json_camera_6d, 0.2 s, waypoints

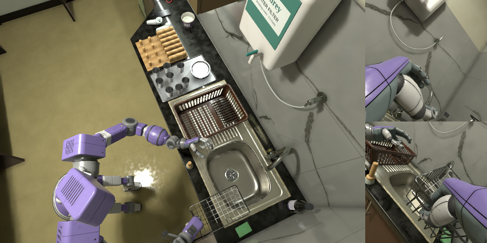R 65 503 1122, 18 21 96, 69 -73 3, 0, tips 19 49 122, 22 56 127, 5 42 120, -10 43 55. L 135 168 1219, 70 63 -32, -60 77 21, 49, tips 15 -14 125, 24 -78 126, 6 -80 125, -10 -40 66. Base. Camera 2293, -2 -35 -94
{"right": {"position": [0.065, 0.503, 1.122], "rotation": [-0.704, -0.656, 0.272, 0.687, -0.726, 0.027], "gripper": 0.000, "thumb": [0.019, 0.049, 0.122], "index": [0.022, 0.056, 0.127], "middle": [0.005, 0.042, 0.120], "ring": [-0.010, 0.043, 0.055]}, "left": {"position": [0.135, 0.168, 1.219], "rotation": [-0.380, -0.045, -0.924, -0.600, 0.772, 0.209], "gripper": 0.049, "thumb": [0.015, -0.014, 0.125], "index": [0.024, -0.078, 0.126], "middle": [0.006, -0.080, 0.125], "ring": [-0.010, -0.040, 0.066]}, "base": [0.000, 0.000, 0.000]}

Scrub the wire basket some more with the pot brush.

{"right": {"position": [0.065, 0.503, 1.121], "rotation": [-0.704, -0.655, 0.274, 0.685, -0.728, 0.020], "gripper": 0.000, "thumb": [0.020, 0.073, 0.108], "index": [0.019, 0.034, 0.117], "middle": [0.005, 0.037, 0.117], "ring": [-0.010, 0.043, 0.056]}, "left": {"position": [0.142, 0.168, 1.213], "rotation": [-0.400, 0.055, -0.915, -0.654, 0.682, 0.327], "gripper": 0.042, "thumb": [0.015, -0.014, 0.124], "index": [0.024, -0.077, 0.126], "middle": [0.006, -0.079, 0.125], "ring": [-0.010, -0.040, 0.065]}, "base": [0.000, 0.000, 0.000]}
